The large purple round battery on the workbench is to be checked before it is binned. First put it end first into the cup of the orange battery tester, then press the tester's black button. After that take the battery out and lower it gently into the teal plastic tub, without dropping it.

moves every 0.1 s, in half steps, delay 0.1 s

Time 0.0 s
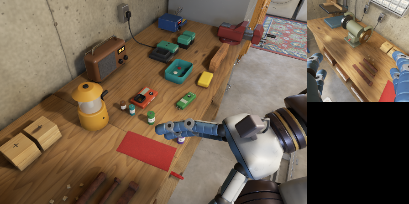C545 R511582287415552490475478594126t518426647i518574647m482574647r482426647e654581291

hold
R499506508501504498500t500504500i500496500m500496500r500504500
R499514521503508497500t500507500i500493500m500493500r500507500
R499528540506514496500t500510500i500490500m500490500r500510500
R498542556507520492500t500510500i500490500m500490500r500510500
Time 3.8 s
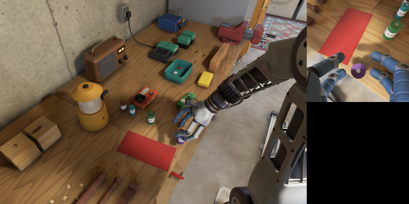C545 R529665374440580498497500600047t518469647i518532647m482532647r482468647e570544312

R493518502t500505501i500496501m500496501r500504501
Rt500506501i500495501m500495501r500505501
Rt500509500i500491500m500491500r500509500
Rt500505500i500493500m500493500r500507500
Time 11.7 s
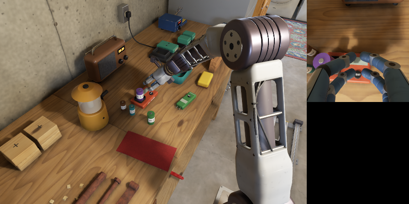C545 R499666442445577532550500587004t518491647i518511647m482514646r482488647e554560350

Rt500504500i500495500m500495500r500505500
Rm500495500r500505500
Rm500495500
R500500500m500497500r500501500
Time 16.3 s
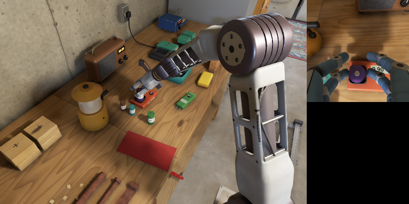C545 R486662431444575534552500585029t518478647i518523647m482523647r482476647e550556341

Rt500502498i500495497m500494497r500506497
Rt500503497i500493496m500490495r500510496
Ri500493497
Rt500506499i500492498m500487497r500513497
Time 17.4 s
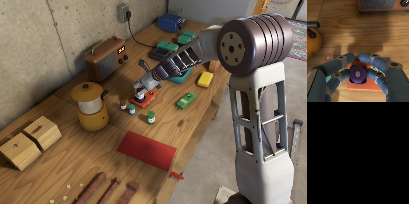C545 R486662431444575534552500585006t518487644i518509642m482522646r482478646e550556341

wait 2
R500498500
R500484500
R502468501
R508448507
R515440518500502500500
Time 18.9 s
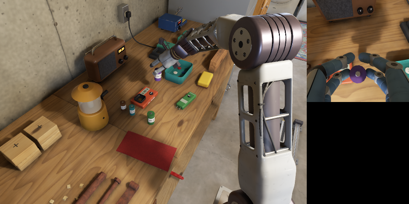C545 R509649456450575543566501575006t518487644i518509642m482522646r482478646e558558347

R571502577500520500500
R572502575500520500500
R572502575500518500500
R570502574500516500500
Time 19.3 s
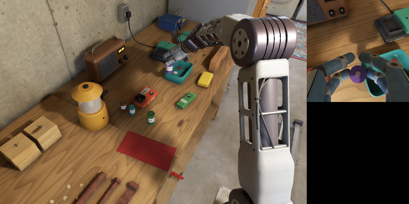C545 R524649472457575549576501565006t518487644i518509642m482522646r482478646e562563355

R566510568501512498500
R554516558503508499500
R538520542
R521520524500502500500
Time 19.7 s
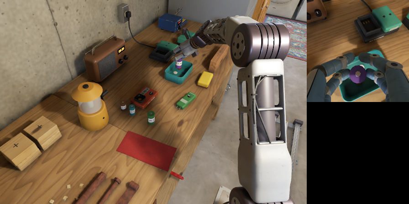C545 R537652486461575553580500560006t518487644i518509642m482522646r482478646e566570364

R509512510
R503504503
hold
hold
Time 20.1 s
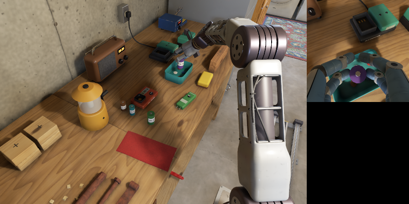C545 R539654488461575553581500559006t518487644i518509642m482522646r482478646e567572367

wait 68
R504502501
R506506502
R508508503
R504510499
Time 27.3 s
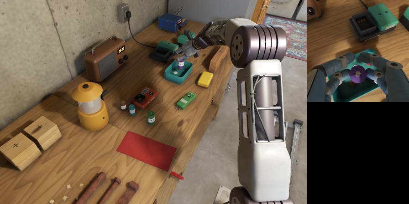C545 R540655489461575553581500559006t518487644i518509642m482522646r482478646e568573367

R503510499
R500510500
R500510500
R500512500
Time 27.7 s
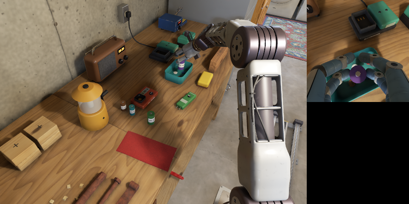C545 R540657489461575553581500559006t518487644i518509642m482522646r482478646e568573368

R500512500
R500512500
R500510500
R500510500
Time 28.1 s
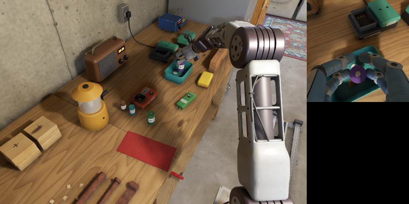C545 R540660489461575553581500559006t518487644i518509642m482522646r482478646e568574369

R500512500
R501512498
R500512500
R500510500
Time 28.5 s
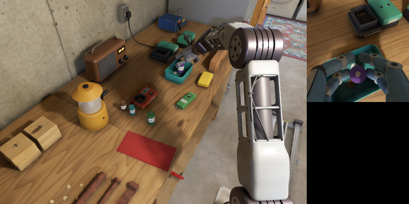C545 R540662489461575553581500559006t518487644i518509642m482522646r482478646e568575370

R500512500
R501510498
R500510500
R500510500
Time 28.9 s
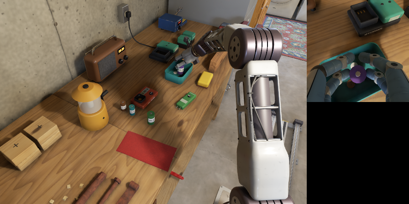C545 R540665489461575553581500559006t518487644i518509642m482522646r482478646e568576370

R500512500
R500512500
R500512500
R500500500r500513496
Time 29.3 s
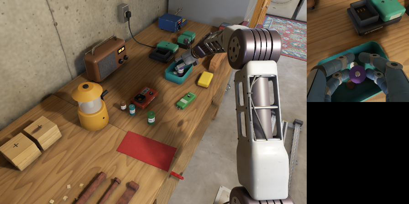C545 R540667489461575553581500559006t518487644i518509642m482521646r482478646e568576371

hold
hold
hold
hold
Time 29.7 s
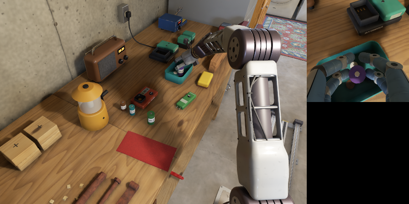C545 R540667489461576553581500559006t518487644i518509642m482521646r482477647e568577371

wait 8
Rt500496501i500504502m500492498r500509497
Rt500489502i500513503m500501500r500500499
Rt500484503i500519504m500508501r500494500
Rt500487502i500517503m500509501r500493500
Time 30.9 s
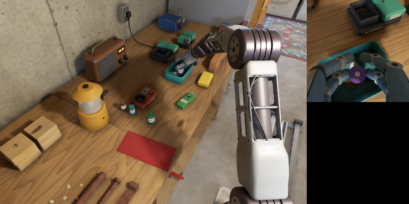C545 R540667489461575553581500559014t518483645i518513644m482522646r482477646e568577371

Rm500508500r500493500
Rt500497500m500504500r500496500
Rm500501500r500499500
R501498498
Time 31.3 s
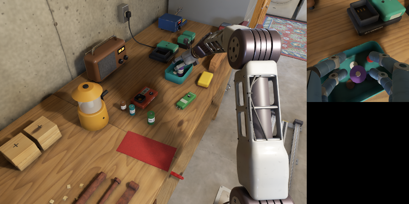C545 R540666489461575553581500559043t518470647i518530647m482531647r482470646e568576371

R501484498
R500466500t500498500i500502500m500501500r500499500
R503442497t500495500i500505500m500504500r500495500
R508422490t500492500i500508500m500508500r500492500
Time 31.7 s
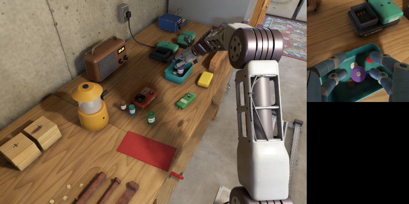C545 R540662488461576553581500559045t518469647i518531647m482531647r482470646e568575370

R519410475t500490500i500511500m500511500r500489500
R530410460t500489500i500512500m500512500r500488500
R538420449
R538434449
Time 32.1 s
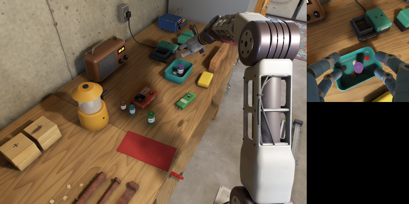C545 R545643482461575553581500559069t518457647i518542647m482542647r482458646e570567361

R530452461
R520466473
R509484486
hold
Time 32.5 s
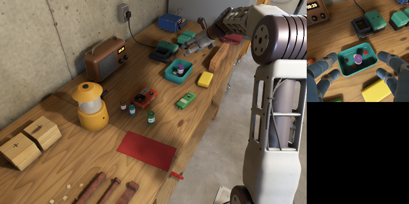C545 R551634474461575553581500559074t518455647i518545647m482545647r482455646e572560351

hold
hold
hold
hold
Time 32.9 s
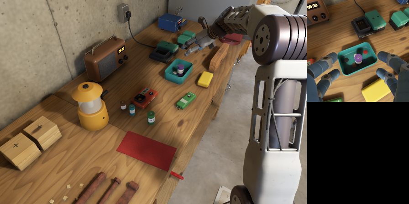C545 R551634474461575553581500559074t518455647i518545647m482545647r482455646e572559351

hold
hold
hold
hold
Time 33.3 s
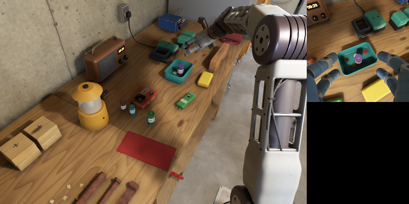C545 R551634474461575553581500559074t518455647i518545647m482545647r482455646e572559351

done
